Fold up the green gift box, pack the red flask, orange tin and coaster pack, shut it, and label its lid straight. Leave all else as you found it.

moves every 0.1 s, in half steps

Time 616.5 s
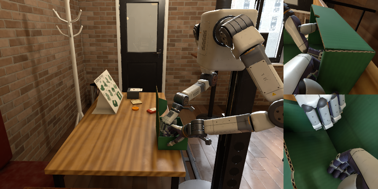C519 R540650500501600500420501440041t515518624i521575624m504574624r487577622l473580609e615582572 L535642465436577506499506400012t515466623i521440624m505439625r487438621l473437609e623568399

L507468500490502483500t500505501i500497501m500496501r500497500l499495500
L508458499491502471500m499497501l499497500
L511452498493500465500t500506501i500494501m499495501r500496500l500496500
L512448497496498462500t500502500i500498500m499499500r500499500l500499500
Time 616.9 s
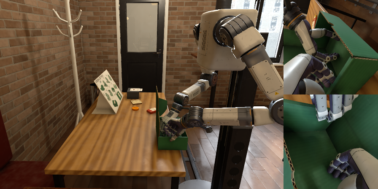C519 R541650500501600500420501440041t515519624i521575624m504574624r487577622l473580609e615582572 L538634465451587502498500400021t515471624i521436625m504435625r487434621l472432609e627569404

L512454494500496463500t500504500i500495500m500496500r500496500l500496500
L506464489507492468500t500501500i500499500m500499500r500499500l500499500
L502478484513486472500t500504500i500495500m500495500r500496500l500496500
L497488478519480474500t500501500i500498500m500499500r500499500l500499500e498498493
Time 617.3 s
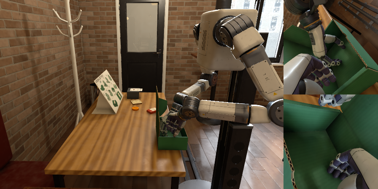C519 R540650500501600500420501440041t515519624i521575624m504574624r487577622l473580609e615582572 L541626463473596503504505400027t515474624i521433625m504432625r487432621l473429609e624569402

L497492473521478475500t500504500i500495500m500496500r500496500l500496500e504496495
L496494472521478478500t500501500i500499500m500499500r500499500l500499500
L495494474521478478500t500505500i500496500m500496500r500496500l500496500
L496496472521476478500t500502500i500499500m500499500r500499500l500499500
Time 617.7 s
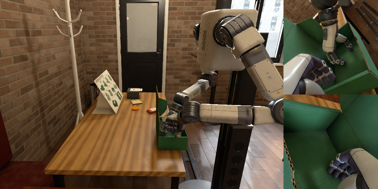C519 R540650500501600500420501440041t515519624i521575624m504574624r487577622l473580609e615582572 L542624458488598516522518404033t515477624i521429625m504429625r487428621l473426609e625568401

L496494472521476478500t500505500i500496500m500496500r500496500l500496500
L497494473521476478500t500501500i500499500m500499500r500499500l500499500
L496494475521476478500t500504500i500496500m500496500r500496500l500496500
L497496473519478477500t500501500i500499500m500499500r500499500l500499500
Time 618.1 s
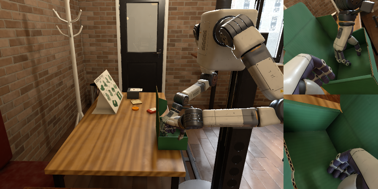C519 R540650500501600500420501440041t515519624i521575624m504574624r487577622l473580609e615582572 L542622453499595530542527413040t515481624i521426625m504426625r487425621l473423609e627567400

L493496472519478477500t500503500i500497500m500497500r500497500l500497500
L487498473521476478500
L482500477521476478500
L480502480521478478500
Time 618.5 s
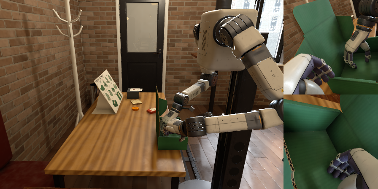C519 R540650500501600500420501440041t515519624i521575624m504574624r487577622l473580609e615582572 L541621448507589545560532427045t515483624i521423625m504423625r487423621l473420609e627567401

L480502480519478477500
L478502479519476477500
L479500477521476478500
L479502477521476478500
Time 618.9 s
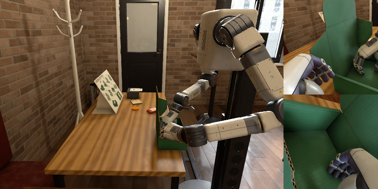C519 R540650500501600500420501440041t515519624i521575624m504574624r487577622l473580609e615582572 L537621444512579559577530443046t515483624i521423625m504423625r487423621l473420609e625569402

L479502477521478478500
L480502480521478478500
L480502480519476477500
L481502479519476477500
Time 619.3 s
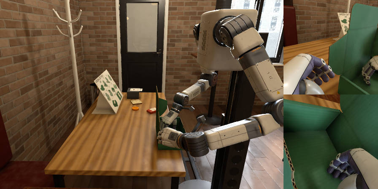C519 R540650500501600500420501440041t515519624i521575624m504574624r487577622l473580609e615582572 L533620440513567573589524462046t515483624i521423625m504423625r487423621l473420609e623570403

L481502479521478478500
L481502479521478478500
L480502480521476478500
L481502481519476477500
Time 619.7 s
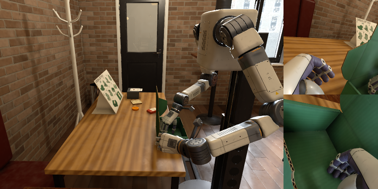C519 R540650500501600500420501440041t515518624i521575624m504574624r487577622l473580609e615582572 L530620435509553584597514481046t515483624i521423625m504423625r487423621l473420609e622572404

L483504480519476477500
L483504480520476480500
L461506499516482485500
L433510527
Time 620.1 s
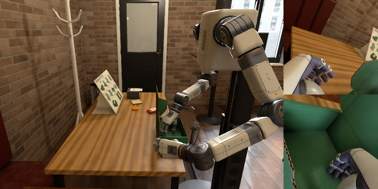C519 R541650500501600500420501440041t515519624i521575624m504574624r487577622l473580609e615582572 L525620433502539592600501498046t515483624i521423625m504423625r487423621l473420609e621573406

L416512553
L417514565
L439514579
L471514590
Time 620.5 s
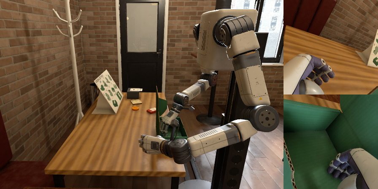C519 R540650500501600500420501440041t515518624i521575624m504574624r487577622l473580609e615582572 L509622446502539592600501498046t515483624i521423625m504423625r487422621l473420609e608579410

L491510573
L498504536
hold
hold
